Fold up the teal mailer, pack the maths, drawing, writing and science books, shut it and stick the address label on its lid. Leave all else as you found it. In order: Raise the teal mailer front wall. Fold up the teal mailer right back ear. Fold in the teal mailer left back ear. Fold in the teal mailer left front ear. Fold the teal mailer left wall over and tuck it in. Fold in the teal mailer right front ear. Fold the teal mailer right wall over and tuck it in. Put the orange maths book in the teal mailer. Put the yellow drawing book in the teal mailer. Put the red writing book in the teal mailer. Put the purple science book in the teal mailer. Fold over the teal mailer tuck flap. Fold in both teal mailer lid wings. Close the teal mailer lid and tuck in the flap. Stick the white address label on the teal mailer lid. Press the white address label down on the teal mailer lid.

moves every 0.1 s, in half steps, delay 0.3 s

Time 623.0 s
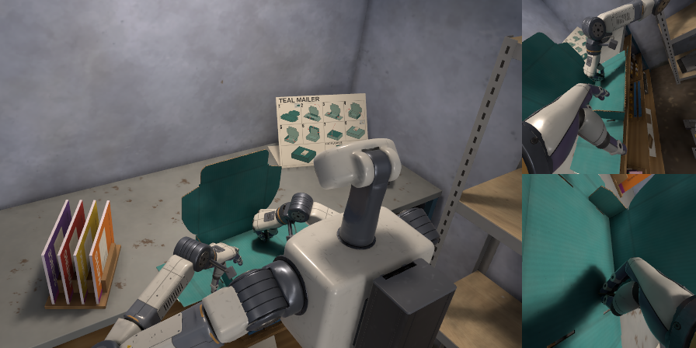C532 R525763566502592539400499507000t512531623i521541622m506543622r490543556l478542551e626741534 L499745497508599515446517417096t515512622i524394624m506393625r490460566l479461560e443721401

L485546522
L472524542
L465506541
L463494509
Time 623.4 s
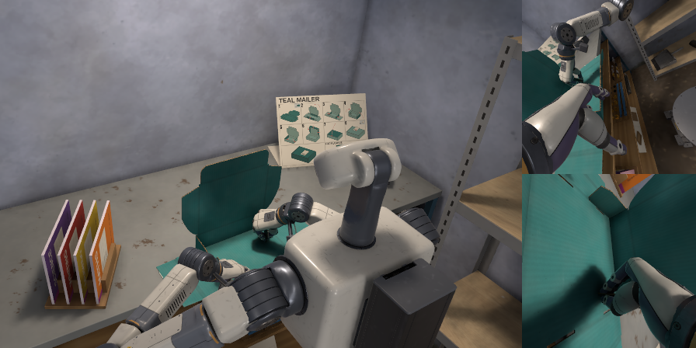C532 R525763566502592539400499507000t512531623i521541622m506543622r490543556l478542551e626741534 L503754490506599508433510427096t515512622i524394624m506393625r490460566l479461560e444721399

L466490469
L471488444m499501500
L476490447
R503524504 L486494469
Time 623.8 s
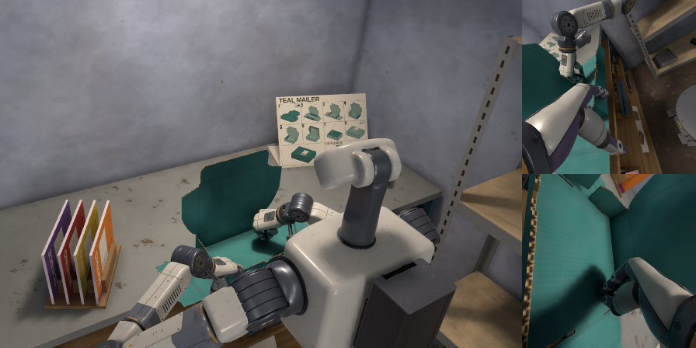C532 R525764566502592539400499507000t512531623i521541622m506543622r490543556l478542551e626741534 L498756495507599508432510427096t515512622i524394624m507393625r490460566l479461560e444722402

L493498490
hold
hold
hold
